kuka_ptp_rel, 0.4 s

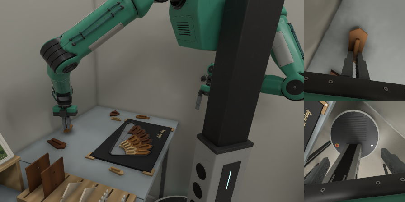R joints -40 3 -18 132 0 -91 9, 177 -131 179, -3 15 -99, 11 -98 -16, 110. L joints 4 53 -32 69 59 -57 -16, 410 580 37, -1 0 -100, -29 -96 0, 7. Torso joints 945. Base. Camera -623 543 561, 86 -38 -34, -38 -92 7

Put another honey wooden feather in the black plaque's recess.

R: PTP_REL {A1 0.02, A2 0.01, A3 0.03, A4 0.00, A5 0.05, A6 -0.01, A7 -0.01}
L: PTP_REL {A1 -6.18, A2 5.07, A3 0.04, A4 14.66, A5 -3.01, A6 -1.10, A7 7.27}
L: GRIP(6.4)
